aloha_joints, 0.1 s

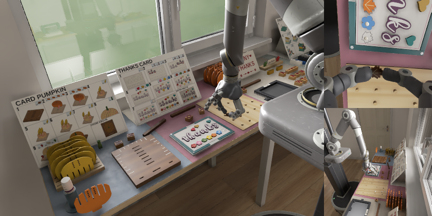R joints -18 36 -19 132 42 18 -54, 458 1 66, 5 0 -100, 99 12 5, 16, tips 0 -22 158, 30 105 171, 0 17 160, -30 105 171. Torso joints 781. Base. Camera -277 681 701, 78 -37 -51, -48 -87 -10
[-0.314, 0.629, -0.334, 2.300, 0.733, 0.309, -0.944, 0.11, 0.000, -0.022, 0.158, 0.030, 0.105, 0.171, 0.000, 0.017, 0.160, -0.030, 0.105, 0.171, 0.781, 0.000, 0.000, 0.000]

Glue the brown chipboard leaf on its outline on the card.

[-0.470, 0.655, -0.390, 2.335, 0.909, 0.293, -0.661, 0.01, 0.000, -0.019, 0.157, 0.030, 0.105, 0.171, 0.000, 0.013, 0.158, -0.030, 0.105, 0.171, 0.782, 0.000, 0.000, 0.000]
